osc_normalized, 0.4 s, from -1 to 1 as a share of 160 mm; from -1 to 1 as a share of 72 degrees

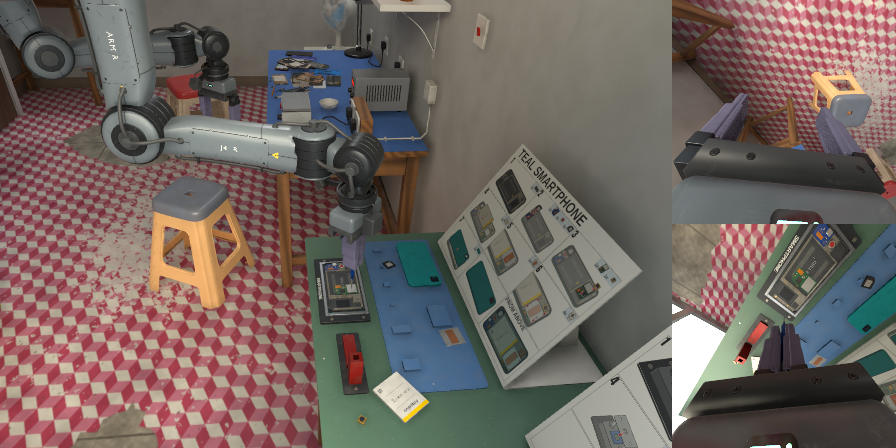R 195 -555 146, -1 -1 -100, 100 -4 -1, 7. L 462 37 171, 0 0 -100, 0 100 0, 94. Base. Camera -414 -901 721, 69 44 -58, 55 -83 3

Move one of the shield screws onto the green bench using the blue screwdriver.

[0.464, 0.332, -0.005, -0.002, 0.000, 0.393, 1.00, 0.000, 0.000, 0.000, 0.000, 0.000, 0.000, -1.00, 0.000, 0.000, 0.000]
